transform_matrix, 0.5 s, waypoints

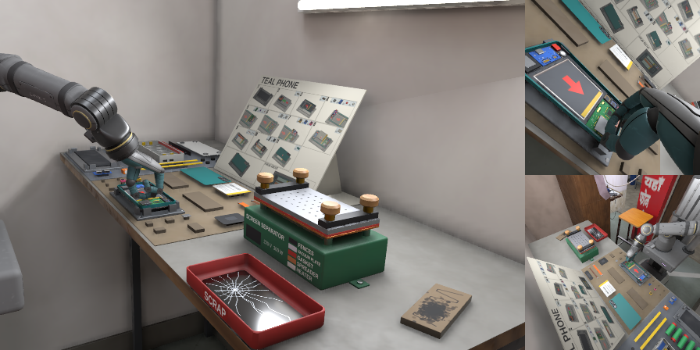R 421 -29 28, -6 1 -100, 100 -5 -6, 0, tips 15 34 90, 16 42 91, 5 37 58. Base. Camera 98 -946 353, 53 80 -26, 84 -54 4
matrix: 0.052 0.997 -0.056 0.421 0.999 -0.052 0.009 -0.029 0.006 -0.056 -0.998 0.028; gripper: 0.000; thumb: 0.015 0.034 0.090; index: 0.016 0.042 0.091; middle: 0.005 0.037 0.058
base: 0.000 0.000 0.000

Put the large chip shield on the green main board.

matrix: -0.063 0.997 -0.047 0.422 0.998 0.063 -0.004 -0.024 -0.001 -0.047 -0.999 0.025; thumb: 0.015 0.035 0.089; index: 0.016 0.041 0.090; middle: 0.005 0.037 0.053
